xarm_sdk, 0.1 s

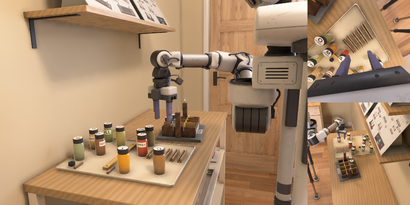R 558 -115 173, -1 -1 -100, -91 42 0, 52. Base. Camera 249 817 422, 34 -92 -19, -94 -34 -4
arm.set_servo_cartesian([558.0, -114.7, 173.1, 179.8, -0.4, -114.6])
arm.set_gripper_position(400)
base.move(0.0, 0.0, 0.0)

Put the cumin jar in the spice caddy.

arm.set_servo_cartesian([548.3, -59.1, 166.1, 179.8, -0.4, -112.6])
base.move(0.0, 0.1, 0.0)
